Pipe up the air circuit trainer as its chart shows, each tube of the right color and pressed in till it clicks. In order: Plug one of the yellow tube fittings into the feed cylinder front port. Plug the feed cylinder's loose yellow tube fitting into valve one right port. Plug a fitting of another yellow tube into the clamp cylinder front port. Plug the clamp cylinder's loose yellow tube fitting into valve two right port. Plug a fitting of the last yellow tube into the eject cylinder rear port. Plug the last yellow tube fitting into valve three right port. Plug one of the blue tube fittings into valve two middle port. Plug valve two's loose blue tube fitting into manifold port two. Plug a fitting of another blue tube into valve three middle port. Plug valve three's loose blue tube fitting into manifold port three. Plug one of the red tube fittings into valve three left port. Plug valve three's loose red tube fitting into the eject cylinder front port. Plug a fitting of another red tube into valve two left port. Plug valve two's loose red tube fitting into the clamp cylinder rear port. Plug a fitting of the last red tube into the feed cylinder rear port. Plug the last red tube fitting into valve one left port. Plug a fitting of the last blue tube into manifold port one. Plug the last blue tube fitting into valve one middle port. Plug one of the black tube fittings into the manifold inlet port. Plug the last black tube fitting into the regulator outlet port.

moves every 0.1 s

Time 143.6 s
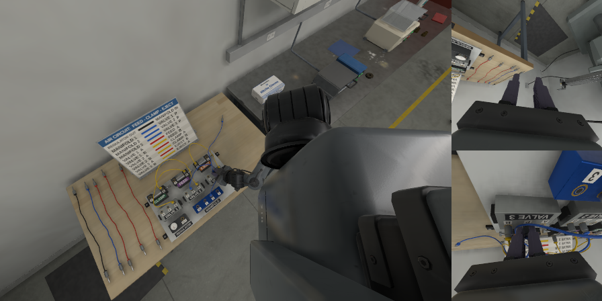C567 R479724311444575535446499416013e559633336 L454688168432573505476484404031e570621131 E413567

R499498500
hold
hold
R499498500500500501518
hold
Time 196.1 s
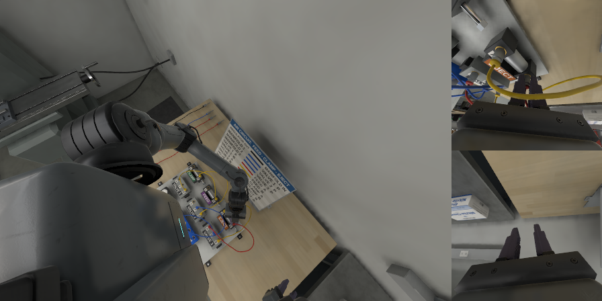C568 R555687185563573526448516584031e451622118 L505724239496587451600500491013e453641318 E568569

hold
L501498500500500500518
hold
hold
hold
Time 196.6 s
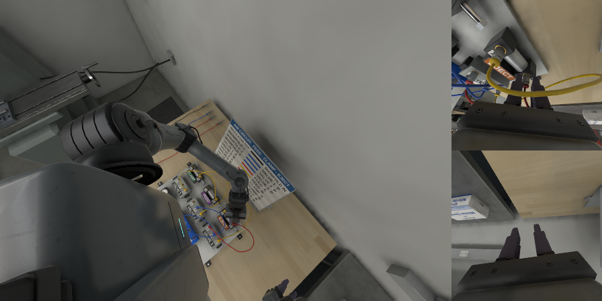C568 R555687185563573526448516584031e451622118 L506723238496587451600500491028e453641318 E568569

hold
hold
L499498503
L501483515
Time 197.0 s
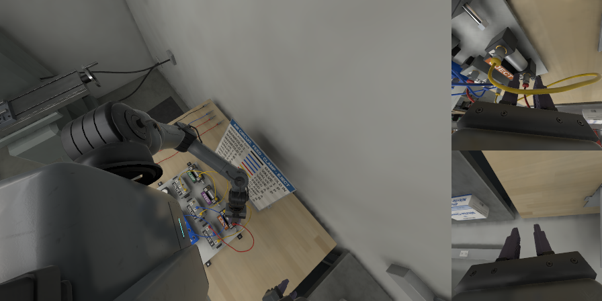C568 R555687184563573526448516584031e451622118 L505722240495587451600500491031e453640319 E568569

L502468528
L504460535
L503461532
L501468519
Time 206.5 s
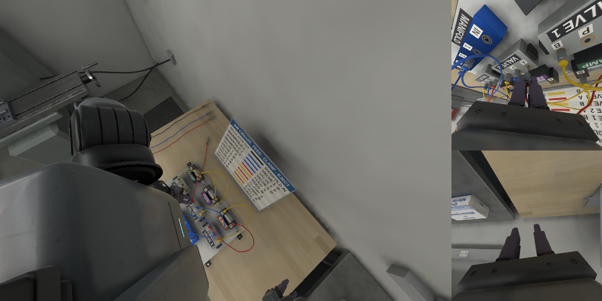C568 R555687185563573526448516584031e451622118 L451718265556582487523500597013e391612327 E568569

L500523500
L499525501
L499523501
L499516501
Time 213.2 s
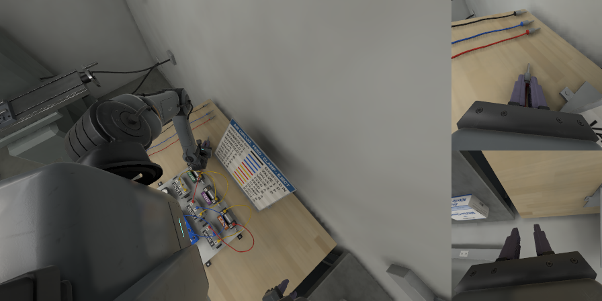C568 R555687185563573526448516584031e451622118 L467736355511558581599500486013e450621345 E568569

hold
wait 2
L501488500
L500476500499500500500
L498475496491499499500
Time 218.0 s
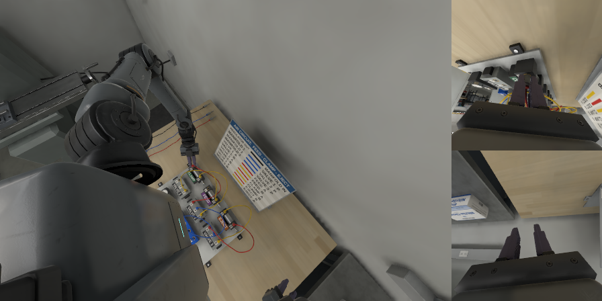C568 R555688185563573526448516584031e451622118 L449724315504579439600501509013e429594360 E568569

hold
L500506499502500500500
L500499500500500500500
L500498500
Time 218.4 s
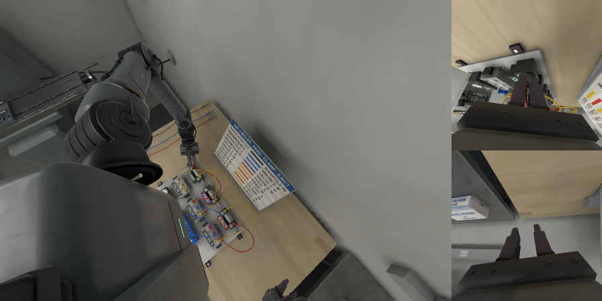C568 R555687184563573526448516584031e451622118 L449724315504579439600501509013e429593360 E568569

hold
hold
hold
L500498500499500500518
hold
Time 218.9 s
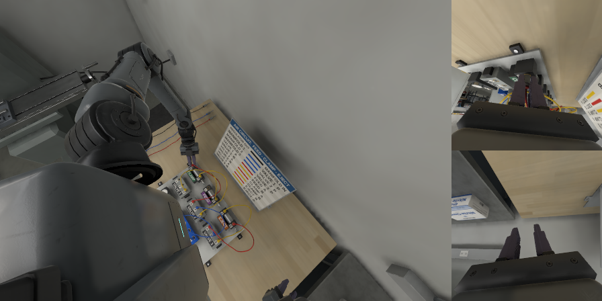C568 R555687185563573526448516584031e451622118 L449724315504579439600501509013e429593360 E568569

hold
hold
hold
hold
L500498502
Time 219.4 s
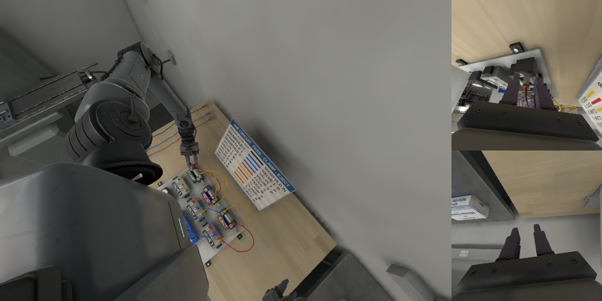C568 R555687185563573526448516584031e451622118 L449724315504579439600501509031e429593360 E568569

L499487511
L498475521
L498470526
L497472525500499501500
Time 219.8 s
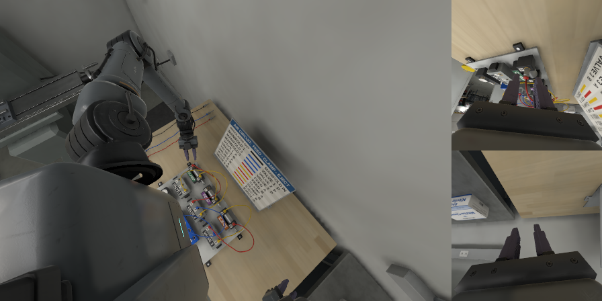C568 R555687185563573526448516584031e451622118 L448716321504579439600501509031e425584362 E568569

L487480523501494506500
L475489521502488513500
L466494521504482519500
L464496521505479523500
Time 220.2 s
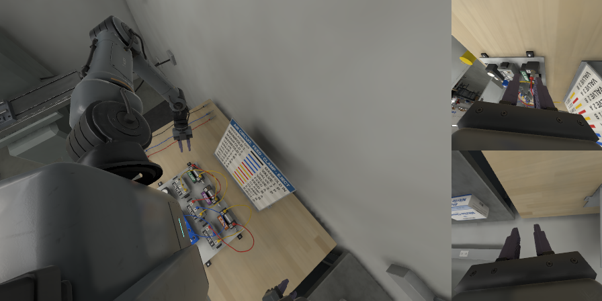C568 R555687185563573526448516584031e451622118 L439708332500582443595518526031e419577362 E568569

L464498519506478524500
L469500515507478524500
L471502511507478524500
L472504508507478524500
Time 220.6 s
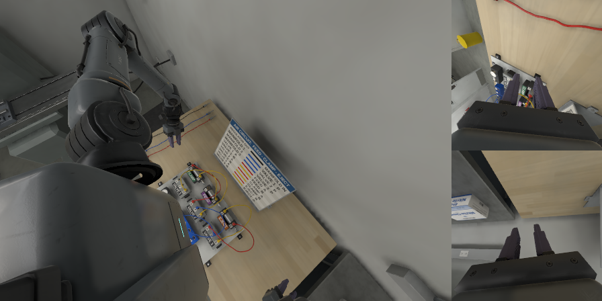C568 R555687185563573526448516584031e451622118 L424708340488585449569544558031e417574362 E568569

L473507505508478524500
L476508503509478524500
L477509502509478525500
L476510500509479525500
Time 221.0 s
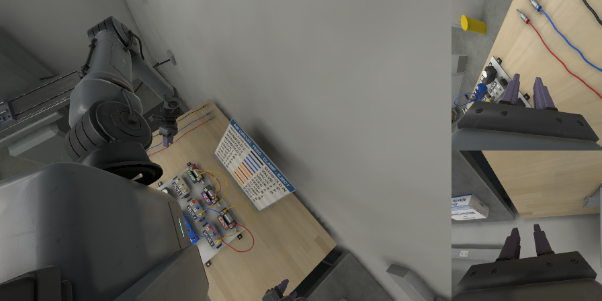C568 R555687185563573526448516584031e451622118 L413711341473584454526553581031e419578362 E568569

L476511499510479524500
L476511498511479524500
L475511498511480524500
L474512498512480524500
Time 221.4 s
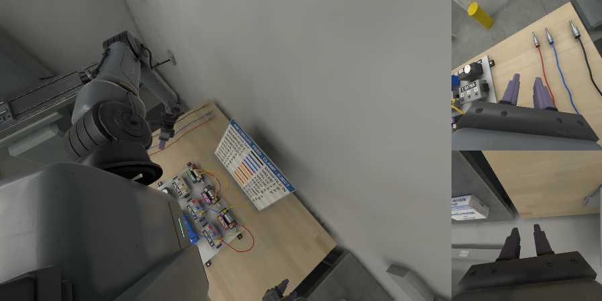C568 R555687185563573526448516584031e451622118 L404715341459580456486543589031e423587361 E568569

L471512499513480524500e512525495
L470512500514482523500e513526494
L473510501513485520500
L476509501511488516500
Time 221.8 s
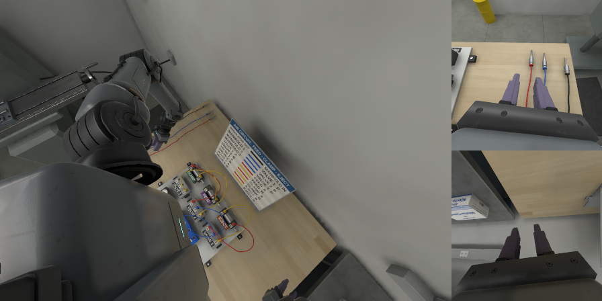C568 R555687185563573526448516584031e451622118 L390721341444571457448510585031e428598358 E568569

L483510500506493509500
L491512498502498503500
L496510498
L498506498
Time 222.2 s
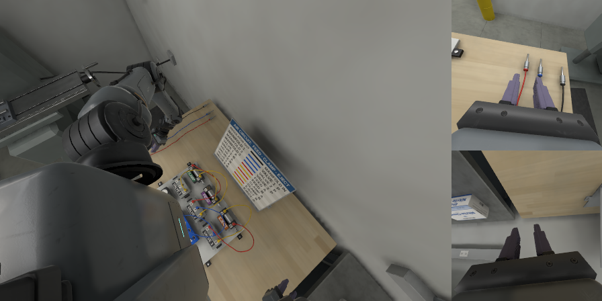C568 R555688185563573526448516584031e451622118 L385726340440568457442500582031e429604355 E568569

hold
L500501500
hold
hold
L487507489495500506500
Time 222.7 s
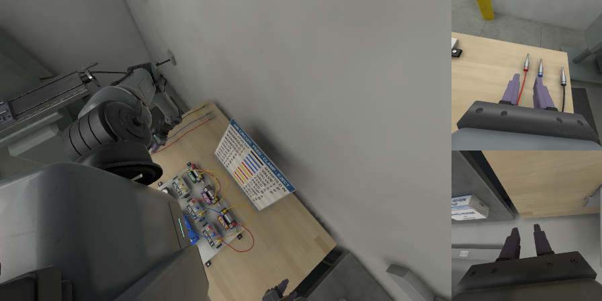C568 R555688185563573526448516584031e451622118 L384726340440568458442500582031e429605355 E568569

L476514480492500512500
L478519478494500509500
L485518487
L490513495
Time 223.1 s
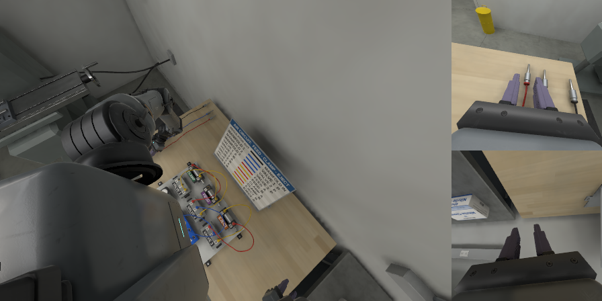C568 R555687184563573526448516584031e451622118 L375734333433557452442500582031e434622344 E568569

L496509498
L499505499
hold
hold
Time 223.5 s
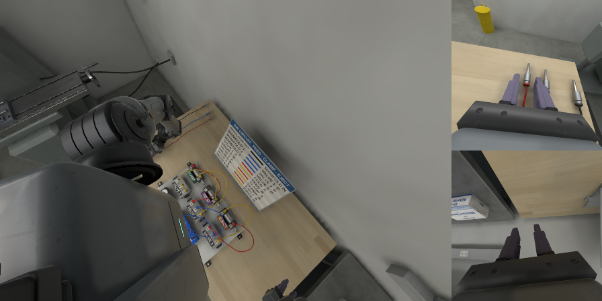C568 R555688185563573526448516584031e451622118 L374736332433557453442500582031e434625341 E568569

L500500500500500500469
hold
hold
hold
hold
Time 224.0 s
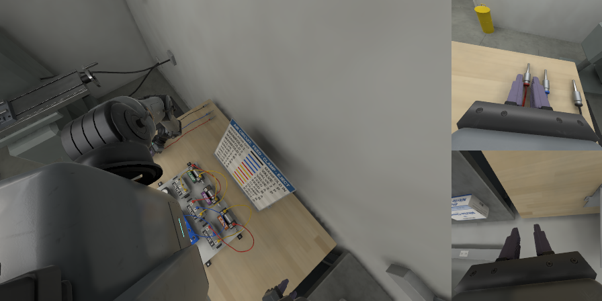C568 R555688185563573526448516584031e451622118 L374736332433557453442500582020e434625341 E568569

hold
hold
hold
L500488500
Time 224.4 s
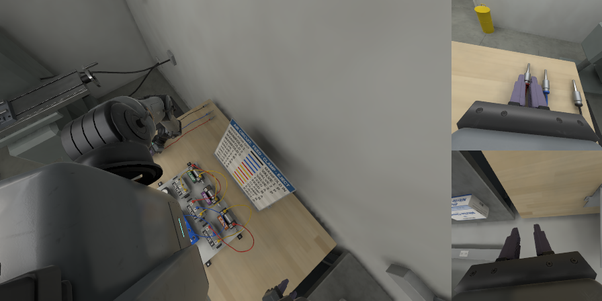C568 R555687184563573526448516584031e451622118 L374736332433557453442500582013e434625341 E568569

L501476500500500499500
L509471501498501491500
L520471497495503482500
L533468494494504475500
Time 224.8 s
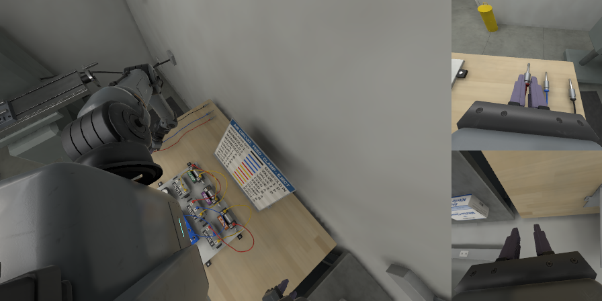C568 R555688185563573526448516584031e451622118 L380723331443567452447514583013e426605354 E568569

L543464490494505470500
L547464487494506468500
L550467484495505468500
L552470481496505469500
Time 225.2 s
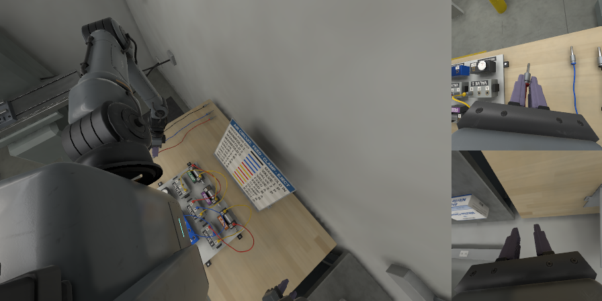C568 R555688185563573526448516584031e451622118 L401708325474583450467541585013e416577361 E568569

L553472480497505470500
L554475478498505470500
L554477476499505471500
L554480475500505472500e491485496
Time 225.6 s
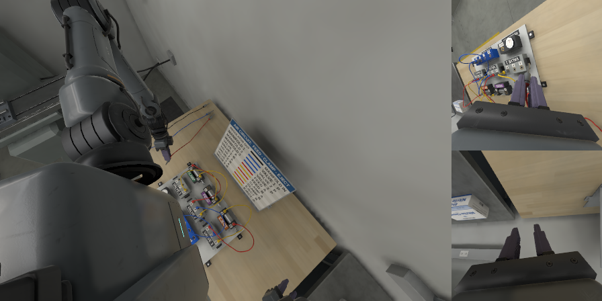C568 R555688185563573526448516584031e451622118 L422698317503586450491551586013e411562360 E568569

L555482474502505473500
L555485472503505474500
L553488471504505475500
L552492469507505476500
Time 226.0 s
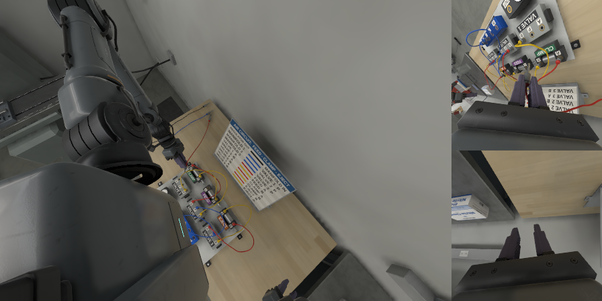C568 R555687185563573526448516584031e451622118 L445691305532581452517545588013e410562359 E568569

L551496467510505478500
L548503465514507481500
L542509465518508484500
L527515471520507490500
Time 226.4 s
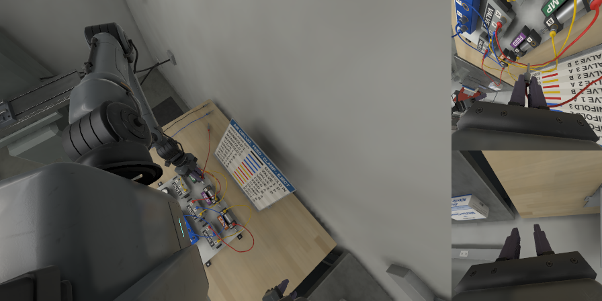C568 R555687185563573526448516584031e451622118 L468692288552578466538515591013e416579360 E568569

L511521479519506497500
L502531489512504500500
L500538497
L500533500
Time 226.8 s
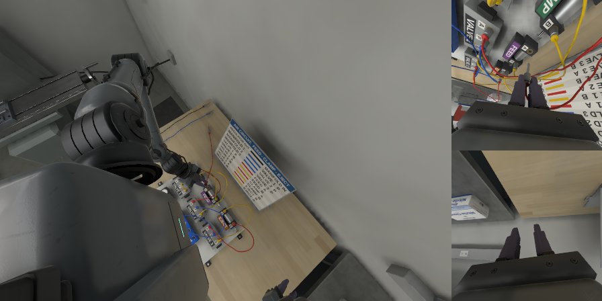C568 R555687185563573526448516584031e451622118 L469704284552582475543501590013e421597357 E568569

L500522500e509515496
L502512500
L504506500
L502503499
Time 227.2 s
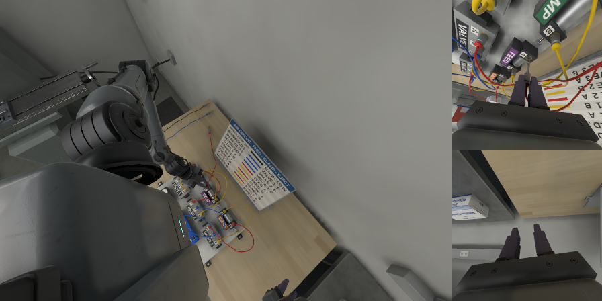C568 R555687185563573526448516584031e451622118 L470711284552582475542501591013e424602355 E568569

hold
hold
hold
L500504499
L500508498
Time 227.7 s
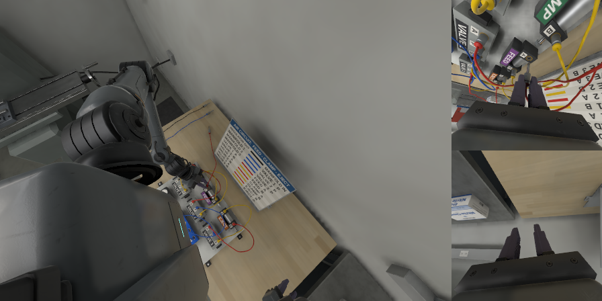C568 R555687185563573526448516584031e451622118 L470712283552582475543501590013e424603355 E568569

L500508499
L499506500
L499506500
L500507500
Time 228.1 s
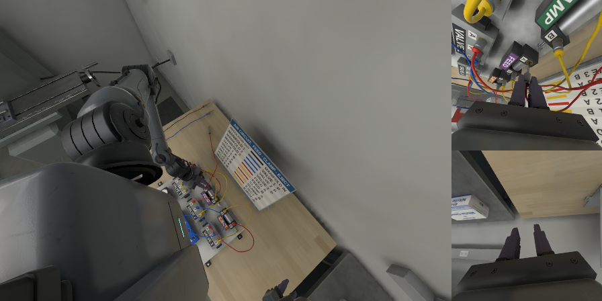C568 R555687185563573526448516584031e451622118 L470715283552582475543501590013e425605354 E568569

hold
L500502500
hold
hold
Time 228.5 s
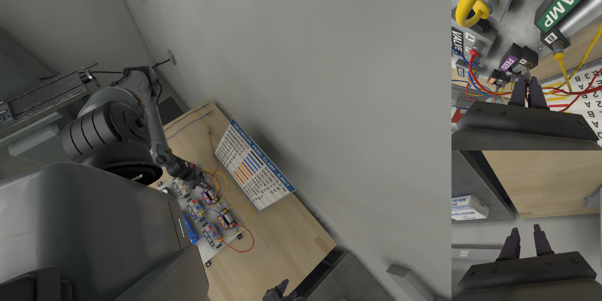C568 R555687185563573526448516584031e451622118 L470717283552582475543501591013e425606353 E568569

L500509500
L500519500
L500523499
L499525499
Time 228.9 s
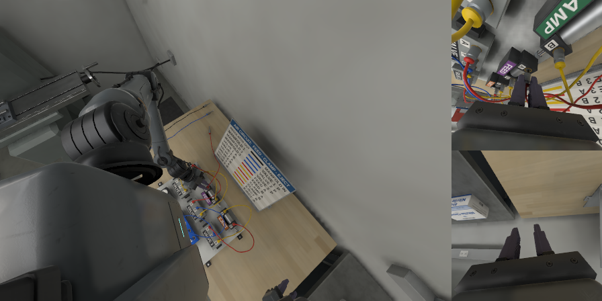C568 R555687185563573526448516584031e451622118 L470721283553581474542501591013e426610351 E568569

L500522499501500502500
L499515499
hold
hold
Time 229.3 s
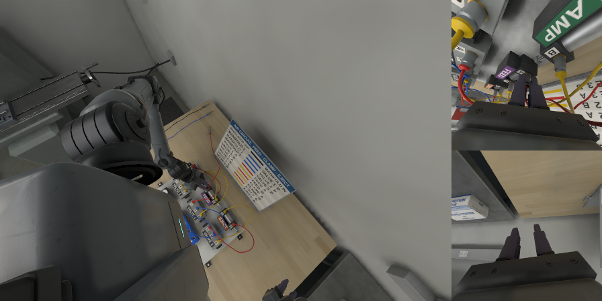C568 R555688185563573526448516584031e451622118 L470724283554580474542501591013e426612350 E568569

L500506500501500502500
L500499500500500501500
L500498500
L501498500500500500500
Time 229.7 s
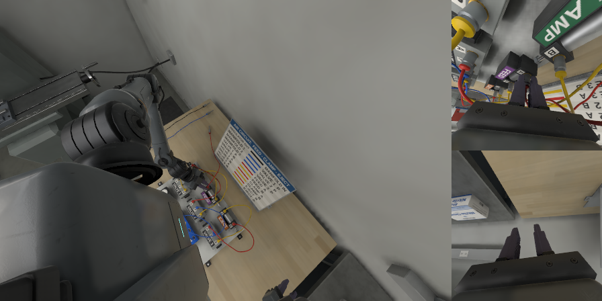C568 R555687185563573526448516584031e451622118 L470724283553581474542501591013e426611350 E568569

hold
hold
L501498500499500499518
hold
hold
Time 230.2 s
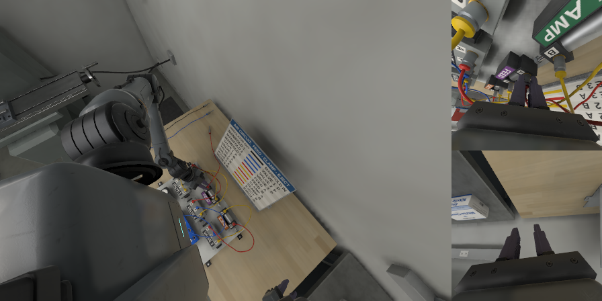C568 R555687185563573526448516584031e451622118 L470724283553580474542502591013e426611350 E568569

hold
hold
hold
L496498501
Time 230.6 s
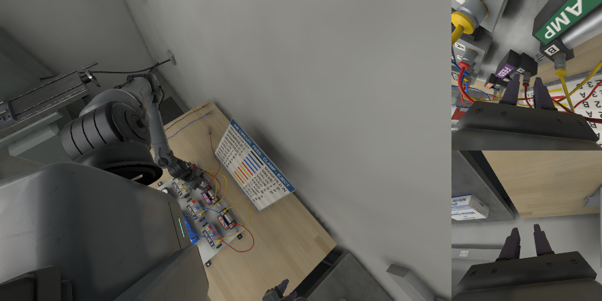C568 R555687185563573526448516584031e451622118 L471723283554580474542502591031e426610350 E568569

L486483506
L474467512e486469514
L468460516
L472461514502501500500
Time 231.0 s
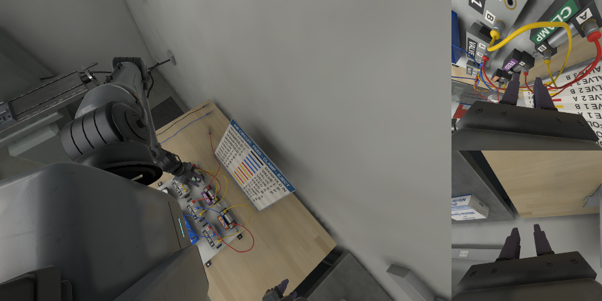C568 R555687185563573526448516584031e451622118 L460709289554580474542501591031e420599355 E568569

L481470509508506500500
L491479509515511500500
L496484517522516502500
L494486530527519504500
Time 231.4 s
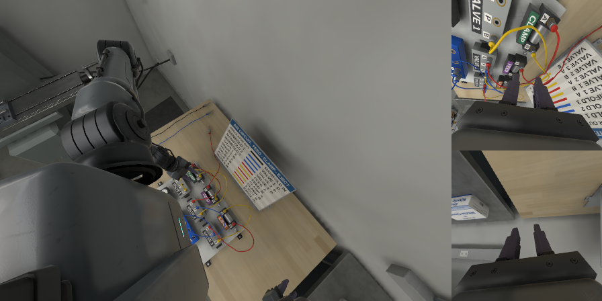C568 R555687184563573526448516584031e451622118 L456700293549585483556484581031e416588358 E568569

L495490543529519505500
L496495551529518507500
L499501556529517510500
L500507560529517511500
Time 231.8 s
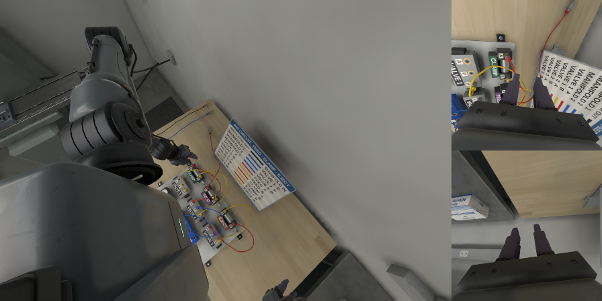C568 R555687185563573526448516584031e451622118 L454698315539592510578462550031e414580360 E568569

L503512561529517512500
L506516559528516514500
L510522556528516515500
L514525552527516516500e521533498
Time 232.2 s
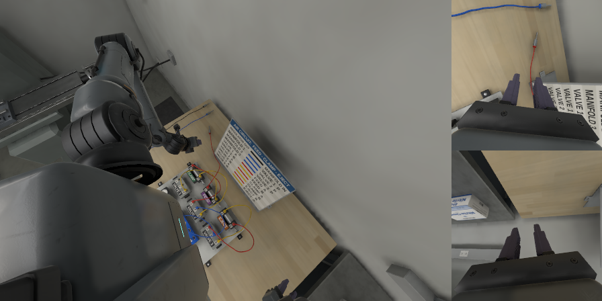C568 R555687185563573526448516584031e451622118 L457706344526586545595468506031e418585360 E568569

L517529546526516517500
L520531541525516517500
L518530530522514516500
L517526521517511513500
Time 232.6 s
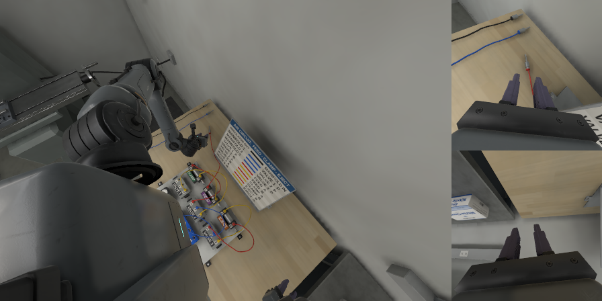C568 R555687185563573526448516584031e451622118 L464718359520573566598492480031e429602356 E568569

L512521513509506507500
L506516508503502502500
L501510504
L501506502
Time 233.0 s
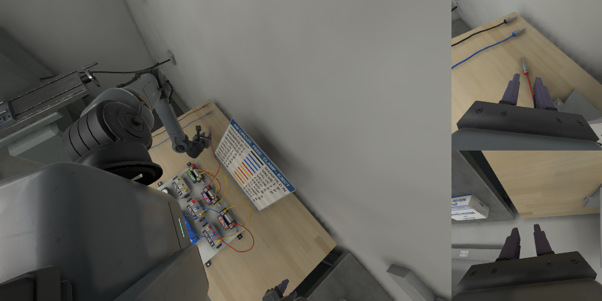C568 R555687185563573526448516584031e451622118 L468725363519568571597500474031e433609353 E568569

L501503501
hold
hold
L504508518508495499500
